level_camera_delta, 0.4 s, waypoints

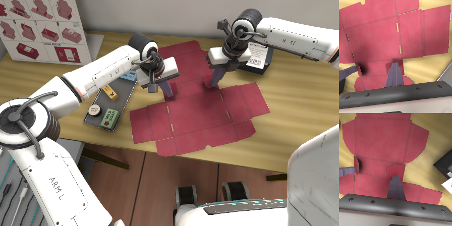R 127 606 379, -18 98 -4, 96 19 21, 0. L -48 606 340, 19 98 4, -96 19 -21, 0. Base. Camera 643, -7 92 39, 100 8 0

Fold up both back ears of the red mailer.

R490520495500500502501 L510520505500500499500 B500500500
